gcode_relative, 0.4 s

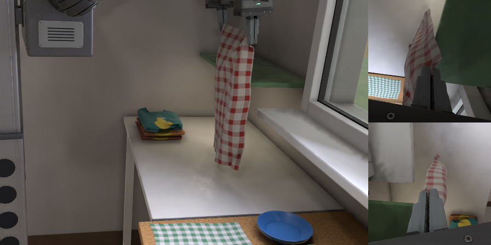R 597 -250 1222, 10 -3 -99, -99 -9 -10, 3. L 646 44 1221, 6 -24 -97, 98 -15 10, 2. Base. Camera -91 -1375 1386, 38 87 -32, 93 -37 8

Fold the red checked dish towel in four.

T1 G91 G1 X5.3 Y-5.0 Z0.1 A1.8 B1.4 C-14.1 S1.8
T2 G91 G1 X6.7 Y3.2 Z0.2 A-1.7 B1.9 C-0.5 S0.4
